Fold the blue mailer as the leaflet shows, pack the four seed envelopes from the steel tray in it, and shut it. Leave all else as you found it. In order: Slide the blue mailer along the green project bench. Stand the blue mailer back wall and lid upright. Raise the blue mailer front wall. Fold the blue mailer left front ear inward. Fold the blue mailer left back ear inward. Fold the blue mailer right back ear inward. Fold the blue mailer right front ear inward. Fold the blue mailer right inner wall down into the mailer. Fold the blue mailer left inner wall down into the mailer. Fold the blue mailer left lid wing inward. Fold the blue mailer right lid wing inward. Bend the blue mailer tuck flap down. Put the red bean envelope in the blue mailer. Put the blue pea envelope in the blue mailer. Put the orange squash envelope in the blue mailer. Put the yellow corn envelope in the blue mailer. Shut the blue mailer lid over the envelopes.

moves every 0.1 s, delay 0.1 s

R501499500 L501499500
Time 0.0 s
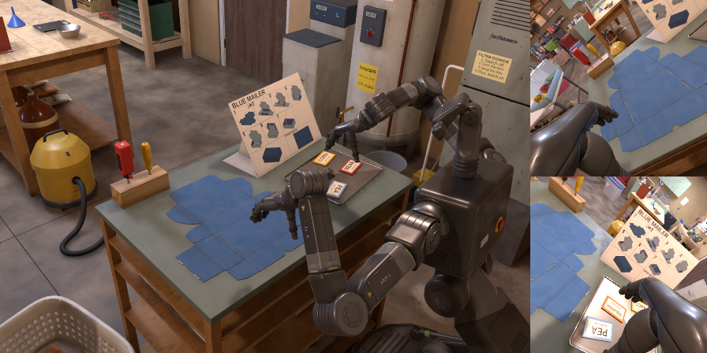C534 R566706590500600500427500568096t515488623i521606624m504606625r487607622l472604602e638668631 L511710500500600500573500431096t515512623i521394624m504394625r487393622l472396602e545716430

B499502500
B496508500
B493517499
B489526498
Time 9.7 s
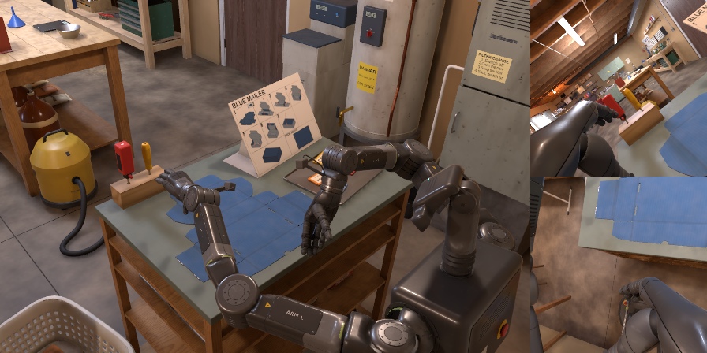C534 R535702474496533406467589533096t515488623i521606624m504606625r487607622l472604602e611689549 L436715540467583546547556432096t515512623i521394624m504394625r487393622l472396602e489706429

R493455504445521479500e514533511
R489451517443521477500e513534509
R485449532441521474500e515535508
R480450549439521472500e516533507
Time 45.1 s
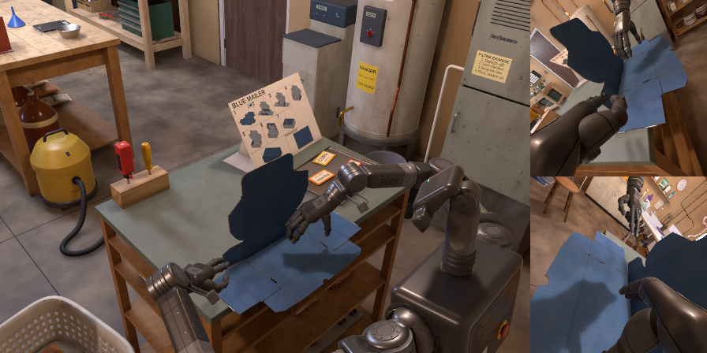C534 R537741525488599505408491461096t516488623i521606624m504607626r488607622l472605602e638707557 L465741464507598516461518410044t553412572i527357598m504347602r491467567l477467562e487716371

R497500501501498499500t499509501i500495501m500494499r500495500l501496502 L515505484501500500500
R494501503501496498500m500495500 L528511469502500499500
R492501503501495498500i500494500m500495500r500496500l500499501 L537516459
R491500504501495498500t500503500i500498500m500498500r500494500l500498501 L540515457502500499500
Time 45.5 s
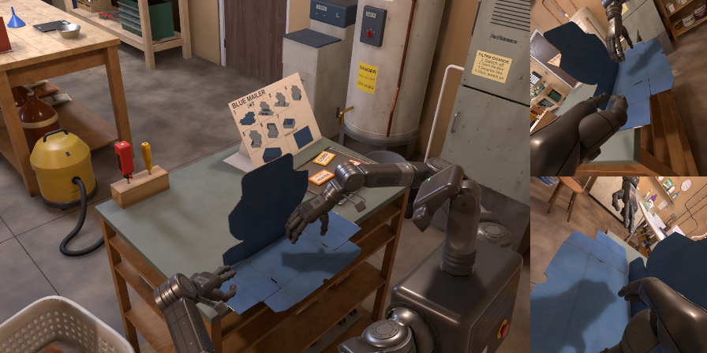C534 R535742526490599506410493457088t515497624i521599625m504601625r488602622l472602604e635707557 L474745455507598518461519410045t553412572i527357598m504347602r491467567l477467562e493714358

R491501504502495498500t500510501i500495501m500496500l500496502 L540517459502501499500
R492502505502495497500t500499500i500499500 L541519461502502498500
R491501505502495498500l500497502 L541521463502502498500
R491501505501495498500e486496498 L539523466503502498500
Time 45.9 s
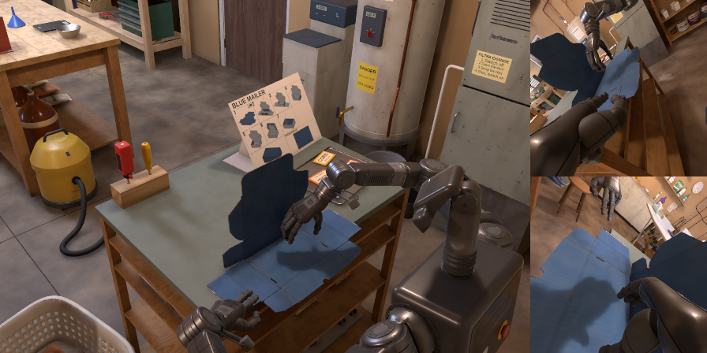C534 R531743528493599507413497451082t515499624i521596626m504597625r488597622l472598606e629707556 L489752440509598520460522411044t553412572i527357598m504347602r491467567l477467562e505703341

R491501504501495498500t500498500l500500501 L535530473503503498500
R492501504501496498500 L528536483504503498500
R495500503501497499500 L522543496504503498500
L519545507504503498500
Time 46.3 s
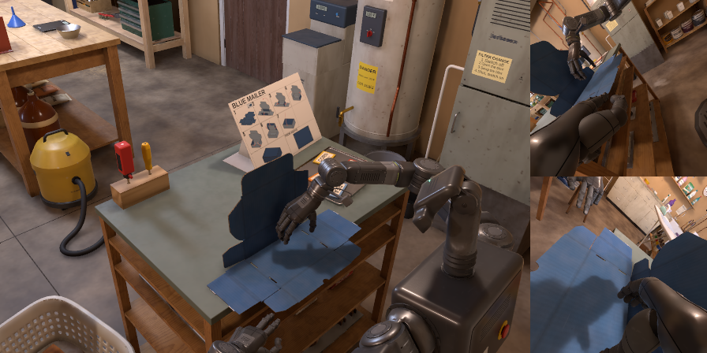C534 R528743529495600508416500446085t515497624i521597625m504597625r488597622l472596607e624706555 L500766433512596525458527414044t553412572i527357598m504347602r491467567l477467562e510698336

L523536521503502498500
R501501500 L528523531502501499500
R501510500 L534509540
R501520500 L536502544
